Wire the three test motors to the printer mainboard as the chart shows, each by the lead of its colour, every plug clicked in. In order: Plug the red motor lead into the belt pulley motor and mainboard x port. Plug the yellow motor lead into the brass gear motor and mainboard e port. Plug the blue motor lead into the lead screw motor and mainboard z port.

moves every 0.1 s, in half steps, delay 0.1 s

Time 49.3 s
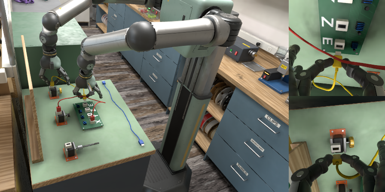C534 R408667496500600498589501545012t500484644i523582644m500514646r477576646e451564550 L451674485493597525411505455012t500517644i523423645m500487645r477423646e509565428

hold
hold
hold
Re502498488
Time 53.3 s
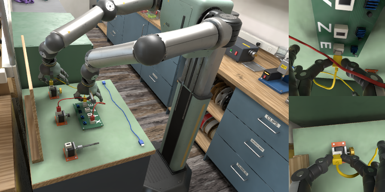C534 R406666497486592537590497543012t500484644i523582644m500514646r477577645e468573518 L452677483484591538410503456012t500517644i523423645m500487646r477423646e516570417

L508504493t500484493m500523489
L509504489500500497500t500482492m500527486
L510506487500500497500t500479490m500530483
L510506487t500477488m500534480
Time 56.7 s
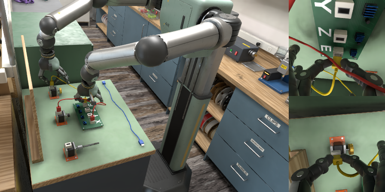C534 R405668500500600510589496545011t500485644i523582644m500514646r477578645e454566541 L453677480485591539410504456011t500515644i523423645m500487645r477423646e518571415

hold
hold
R503504505505500494500 L505508497499498494500
R503506502505500491500 L504508495501498493500
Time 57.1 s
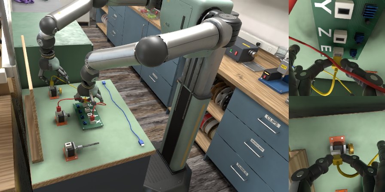C534 R405668500502599511589494544011t500485644i523582644m500514646r477578645e455567539 L453677481486591539411505455011t500515644i523423645m500487645r477423646e518571416

R506508499503500492500 L504512495
R508514503 L505518497
R508518503 L505520497
R506522505 L507522495
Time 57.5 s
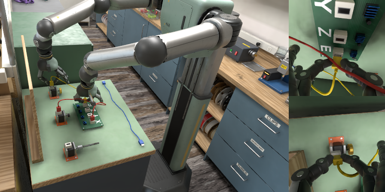C534 R405669500504599512589491544011t500486643i523582644m500514646r477578645e458570533 L453678481487591540411506455011t500515644i523423645m500486645r477423646e517572417

R508524503 L507524495
R508526503 L508526493
hold
hold
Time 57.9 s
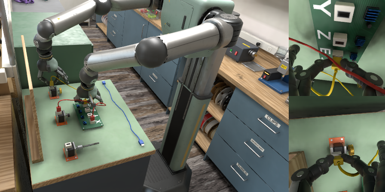C534 R405669500504599512589491544010t500487643i523582644m500515646r477578645e458571532 L453679480486591540411506455011t500515643i523423645m500486645r477423646e517573417

R509524505
hold
R509522505
R509516502502500497500
R511512499
R512512497502498497500
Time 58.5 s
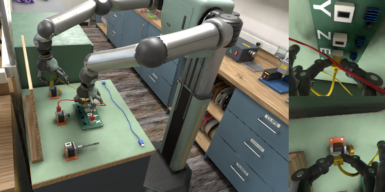C534 R405669500505599512589490544011t500487643i523582644m500515646r477578645e459572530 L453679480486591540411506455011t500515643i523423645m500486645r477423646e517573417

R511516499
R510518500
R509518502
R509518502
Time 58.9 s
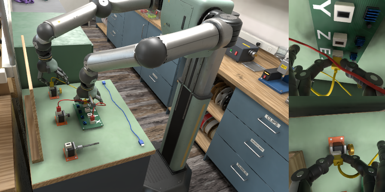C534 R405670499506599513589489544011t500487643i523582644m500515646r477578645e461573528 L453679480487591540411507455011t500515643i523423645m500486645r477423646e517573417

R509518505
R509520505
hold
hold
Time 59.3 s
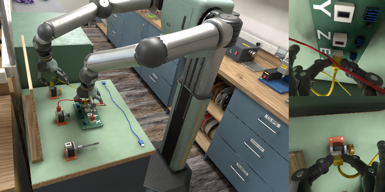C534 R405670499505599513589489544011t500487643i523582644m500515645r477578645e461574528 L453679480486591540411506455011t500515643i523423645m500486645r477423646e517573417

R509510505 L504508498
R508500503t500523488m500462477 L504500498i500499500r500499499
R508500503t500517493i500505497m500470485r500506497 L504500498t500483492i500493497m500528485r500493496
R508500503t500503499i500511493m500489496r500514492 Lt500496498i500484491m500510496r500486492
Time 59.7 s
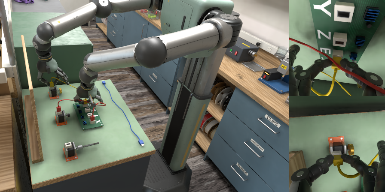C534 R405670499506599513589488545011t500486643i523582644m500515646r477578645e460573529 L453679480487591540411507455011t500515643i523422645m500486645r477422645e517572417

Rt500493502i500518487m500504501r500523485 Lt500506501i500481489m500495500r500481489
Rt500492502i500515489m500506501 Lt500507502i500484489m500493501r500483489
Rt500492501i500511491m500506500r500512491 Lt500507501i500489492m500492501r500487490
Rm500504500 Lt500505501i500495495m500495501
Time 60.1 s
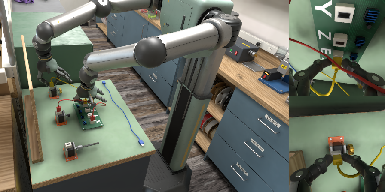C534 R405670499506599513589488545020t500481645i523599632m500519647r477599632e460573529 L453679480488591539411507455020t500520645i523402633m500482646r477403634e517572417

Rt500498500m500501500r500502498 Lt500502500i500496496m500499500
R508494506 L503494502i500496496
R505482509506502505500 L505476497t500499500i500496497e500478497
R502472514514502508500 L509456489497500500500t500496499i500497497m500506498r500502502e503464490
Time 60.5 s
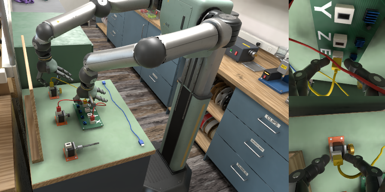C534 R405670499506599514589488544026t500477645i523602629m500521647r477602629e460572529 L453678480488591539411507455026t500523645i523401633m500479646r477397629e517570416

R501468518523500510500 L512432482494500498500t500493498i500501501m500511497r500506505
R503470522528500512500e542522444 L516416477491500495500t500493498i500506505
R507468526530500516500e535520456 L520406472487502494500t500502501i500498498m500496502r500498498
R514472537530500516500 L522408472485502493500
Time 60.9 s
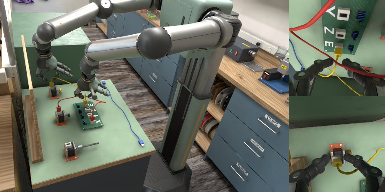C534 R403663503498595531590489542026t500477645i523603629m500521647r477603629e466573520 L455663475489593534411506455011t500517643i523402633m500488644r477402633e520557412

R525484543520500511500 L527434478488500493500
R534490535508500506500 L531468481489500494500
R537488527 L532488482489500494500
R541494522502498501500e476466543 L532490482489500494500
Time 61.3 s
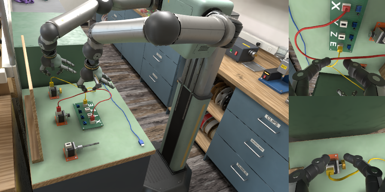C534 R407660509491590542591491541026t500477645i523603629m500521647r477603629e458564531 L461651469493596526411506455024t500522645i523398629m500480647r477398629e522548410

R541496522e480470535 L537490479489500494500
R558496530500500503500 L555492470485500493500
R576494540498500503500e474466571 L575498460479500491500
R587492549498498503500e483452560 L589500456475500490500
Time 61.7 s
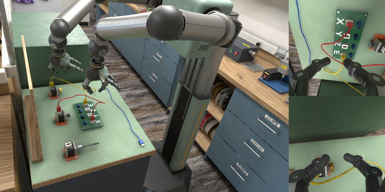C534 R418659515488590542591493542026t500477645i523603629m500521647r477603629e452555545 L471650463498599516411505454024t500522645i523397629m500480647r477398629e525544408

R591494552498498503500e494442539 L591500453473500489500
R594494555499498502500e502440527 L594502450474500487500
R596496553499498502500e502454527 L595504448474500487500
R591504549e498480524 L594504450473500489500
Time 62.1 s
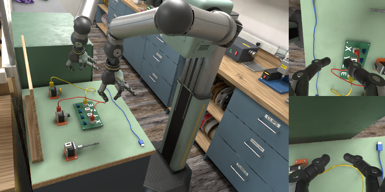C534 R437658527485590540590496543026t500477645i523603629m500521647r477603629e452543553 L491650452505600497412503453024t500522645i523397629m500480647r477397629e529539406

R588514550499500502500e495500522 L594504450472500488500
R578528547499498502500 L589512453474500487500
R572542545499498502500 L586524453476500488500e491508508
R563550537 L572544460479498491500
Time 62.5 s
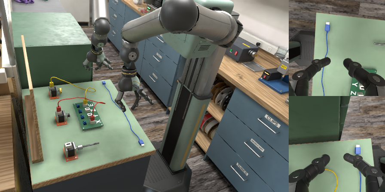C534 R455662537482591539589499545026t500477645i523603629m500521647r477603629e451546557 L511652440513597478412501453024t500522645i523397629m500480647r477397629e530538406

R559554532499500502500 L562562467483498492500
R548546526 L548572475487500494500
R535534520 L537574479488500496500
R523520513 L532566485491500495500
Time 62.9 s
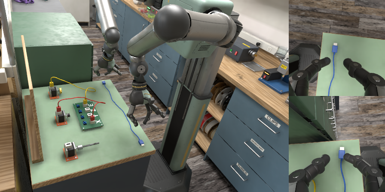C534 R466672543481591538589500545026t500477645i523603629m500521647r477603629e450555555 L523666433518592467412500453024t500522645i523397629m500480647r477397629e524550408

R511508506 L523550490494500498500
L514528496496500499500
hold
hold
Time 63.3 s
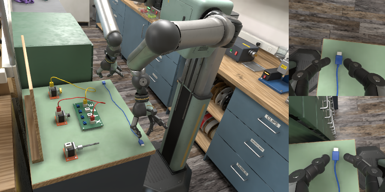C534 R468674544481591538589500545026t500477645i523603629m500521647r477603629e450556555 L527675431520591463412500453024t500522645i523397629m500480647r477397629e522557409

hold
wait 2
R498500499
hold
R500500500
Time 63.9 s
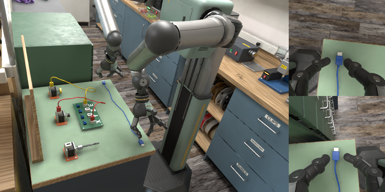C534 R467674544481591538589500545026t500477645i523603629m500521647r477603629e450556555 L527675431520591463412500453024t500522645i523397629m500480647r477397629e522557409

R502500501499498502500
hold
R502500501500500500500 L500500503
R501508498500506500500 L499510502500502500500
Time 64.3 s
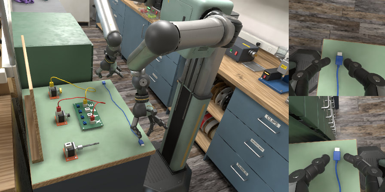C534 R467675544481591537589500546026t500477645i523603629m500521647r477603629e450556555 L527675431520591463412500453024t500522645i523397629m500480647r477397629e522557409

R500520497500512500500 L494522501500504500500
R500526497500514500500 L493526499500504500500e491512508
R500526497500514500500 L493524499500504500500
R501522498 L494522501
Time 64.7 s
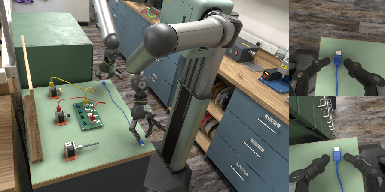C534 R467679543484591539593500538026t500477645i523603629m500521647r477603629e450560554 L525679431519591462411500455024t500522645i523397629m500480647r477397629e520560411

R502520501500502500500 L500522503
R502518501 L502518501
R502516501 L503516500
R502512501 L503512500
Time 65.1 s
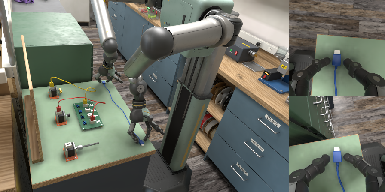C534 R467684543485591540593500536026t500477645i523603629m500521647r477603629e450564553 L525684431519591462411500455024t500522645i523397629m500480647r477397629e520563412

R502506501 L502506501
Rt500502500m500497500 Lt500497500m500503500
Rt500505500m500495500 Lt500495500m500505500
hold
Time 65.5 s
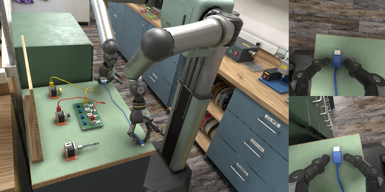C534 R467684543485591540593500536025t500477645i523603629m500520646r477603629e450564553 L525685431519590462410500455024t500522645i523397629m500480647r477397629e520564412

Rm500495500 Lt500494500m500505500
Rt500505500m500496500 Lt500491497i500502502m500512496r500502502
Rt500503499m500496499 Lt500481492i500505504m500526487r500504504
Rt500514495i500496504m500480492r500496504 Lt500483493i500506505m500522489r500506505
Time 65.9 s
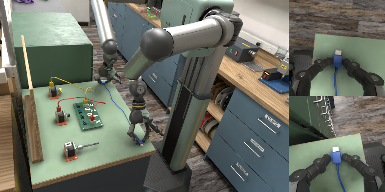C534 R466684543484591539593501536018t500480645i523603629m500515646r477603629e450564553 L524685431518590461411499455014t500519645i523398630m500487646r477398629e520564412

Rt500521491i500494505m500471485r500494505 Lt500485494i500506505m500518491r500506505
Ri500494505m500474486r500494505 Lt500485494i500506505m500520491r500506505
Ri500494505m500477488r500494505 Lt500484494i500506505r500506505
Rt500518493i500494505m500478489r500494505 Li500507505r500507505
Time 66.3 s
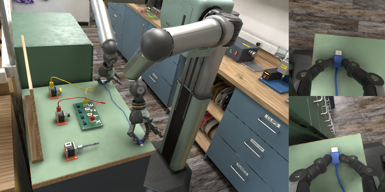C534 R466685543484591539593501536012t500482644i523597634m500511645r477597634e450564553 L524685431518590462411499455012t500518644i523405636m500488645r477404635e520564412

Ri500493505m500479489r500493505 Li500507504
Ri500493505m500479490r500494504
R506494502t500517494m500480490 L505496504i500506503r500504502
R506474502i500495503r500495503 L503476502i500507504r500505503
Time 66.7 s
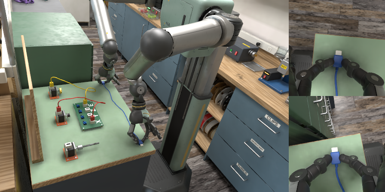C534 R467685543484591539593501536012t500482644i523590639m500512645r477590639e450564553 L524685431518591462411499455012t500517644i523413640m500487645r477411640e520564412

R501446496t500512496i500497502m500484493r500494503 L495450496t500487495i500507504m500519492r500505503
R500424487t500507498i500497502m500492497r500494503 L483432492t500492497i500507503m500511495r500505503
R497408478t500506498i500498501m500493497r500495502 L467424484502500501500t500495499i500504502m500507498
R494404469500498500500t500507498i500499500m500491497r500495502e509424495 L452426474504500501500r500502501
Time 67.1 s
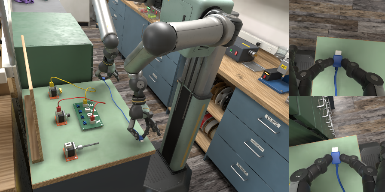C534 R467672541485591539593500536013t500482645i523586642m500513646r477583643e450553555 L522674430519591462410500455013t500517644i523421645m500486646r477417643e523553409

R491408457t500508497m500488495r500495502e519412477 L437438467504500501500m500508497
R487422436500496500500t500509496i500498501m500486494e528422456 L423458462503500502500t500495498i500499499m500508497r500500499
R481444418501494498500t500508497i500496502m500487495e537434435 L414474457503500502500t500496498i500498499m500507497r500499499
R477468407501494498500t500507498m500490496e537462425 L412484456503500502500t500496499i500496498r500499499
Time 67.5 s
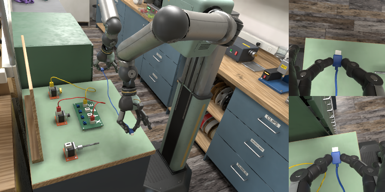C534 R464654529484591539592500538013t500483644i523584642m500513646r477578645e455535547 L506663422517592465411500455013t500517645i523422645m500486646r477419644e526544407

R476482402502496501500t500505498m500492497e531490425 L411488457503500502500i500495498m500506498r500498499
R476490399500494500500i500498501e530508427 L410490456505500504500i500496498m500507498
R476502404500494500500t500505498e529518431 L411490457t500495498
R479524414499494502500 L413488459503502502500
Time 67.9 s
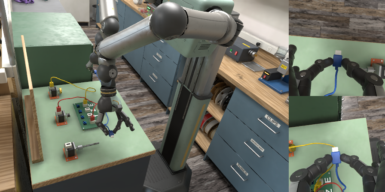C534 R458651508483590539591499542013t500482644i523581644m500513646r477578645e462535531 L487661412516593468411500455014t500518645i523417643m500486646r477417643e523544410

R484548434499496502500t500506498i500499500 L414492460505502504500t500496499m500506498
R491570457i500499500m500491496 L414504460503500505500t500497499i500499499r500498499
R495580481t500508497i500499500m500488495 L423522465502500504500t500496499m500507497e464558535
R496584492t500510497i500498501m500486494e505576478 L433534472t500496499i500498499e462574541
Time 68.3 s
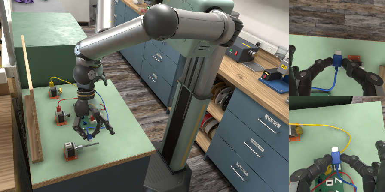C534 R455662495482590539590499544013t500482644i523579644m500513646r477578645e466548520 L468661403515595471411500455014t500517645i523416642m500486647r477416642e517551417

R498578496499498502500t500512496m500483493 L446540478500500503500e466578542
R501560498m500484493 L464536484t500494498i500501501m500508497r500501500
R503540500t500506498m500491497r500499501 L477526490500500503500t500495498m500507497r500502501
R502518501m500492497 Lt500496498i500503501m500506498r500502501
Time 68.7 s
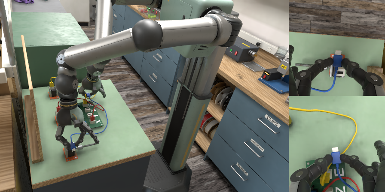C534 R454678493481590539590500544012t500483644i523578645m500513646r477578645e467560517 L457669398514595472411500455014t500518645i523415642m500486646r477416642e512564424

L502500501i500500499m500505498r500499500
Li500498499m500506498r500498499
Rt500505498i500501499r500501499 Lt500495499i500498499m500507498
Rr500502499 Li500500501m500508497r500501500
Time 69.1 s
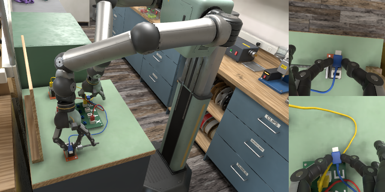C534 R454679493481590538590500545013t500483644i523578645m500514646r477577646e467560517 L456670398514595472411500455014t500517645i523415641m500486646r477415642e512564424

Ri500502499m500492497 Li500503502m500509497r500503501
L506498502t500495498i500504502r500503502
L506498502i500502501m500508497r500502501
Lm500507497r500501500
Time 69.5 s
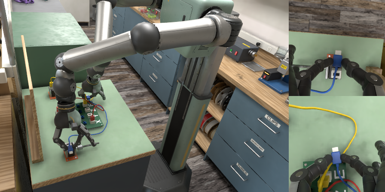C534 R454679493481590538590500545013t500483644i523579644m500514646r477579645e467560517 L457670398514595472411500455013t500517645i523418643m500486646r477417643e512564424

Lt500496499i500498499r500499499
Li500498499m500507498r500497499
R502500501 Lr500497499
R503508502 L503504505t500495498r500499500
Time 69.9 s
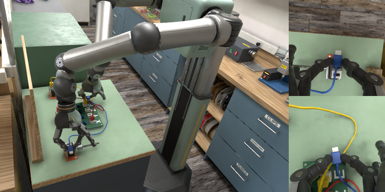C534 R454679493481590538590500544014t500483644i523580644m500514646r477579645e467560517 L457670398514595472411500455014t500518645i523417643m500486646r477416642e512564424

R502516504e500524500 L503510505
R502518504e496530505 L502514507e497528513
R500514503e498526506 L502514507t500496499i500498499m500506498r500499499e496530512
R500512503 L503514505t500497499i500497498r500498498
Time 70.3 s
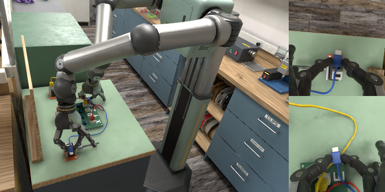C534 R454682494481590538590500544013t500483644i523580644m500514646r477579645e467565518 L457673399514595472411500455014t500517645i523416642m500486647r477416642e512568425

R500510503t500507498i500499500m500489496r500499500 L503512502r500497498
R502508504t500506499i500498501m500490497 L504510501i500497498r500497498
R503508502t500507498m500488496 L504508501r500497499
R503510502499498502500t500508497m500486494r500498501 L503510502i500498499r500498499
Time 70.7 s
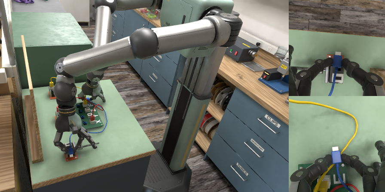C534 R454684494482591538590499544013t500484644i523578645m500514646r477580644e467566518 L457676399514595472411500455014t500517645i523413640m500486647r477413640e511570426

R502510504t500509497m500485494 L503508502
Rm500484494 L503506502i500499499
Rt500510496m500483493 L503504502
R503490505 Lt500496499i500501500m500507497
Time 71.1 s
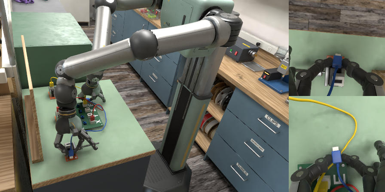C534 R454684494482591538589499545013t500484644i523578645m500514646r477581643e467566518 L457678399514595472411500455014t500518645i523412640m500486647r477412640e511571426

R502466507t500511496i500501500m500482492 Lt500497499m500506498
R500434503t500519492i500503499m500471485r500501500 L502482504t500496499m500507497r500501500
R502410501499500502500t500517493i500501500m500474487r500500501 L503460502502500501500t500494498i500500501m500509496r500501501
R504398501t500513495i500499500m500479491r500499501 L502442507509500505500t500488496m500517492
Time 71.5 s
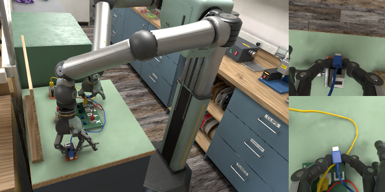C534 R453675494481591537589500545012t500484644i523580645m500514646r477579644e464556521 L457676399514595472411500455014t500518645i523413640m500486646r477412640e512568424

R506396499497500498500t500515493i500499500m500475488e498424516 L500436513516498505500t500482492i500502502m500526486r500502501
R506408487489500494500t500518492m500471485r500500499e496426525 L495450516524498509500t500486495i500505503m500520491r500505503
R507424472479502488500t500521490i500499500m500467482r500500499e486440543 L492472519530500511500t500488495i500504502m500518492r500505503
R507454465474502482500t500523488m500464478 L491488521530500511500i500503502r500506503
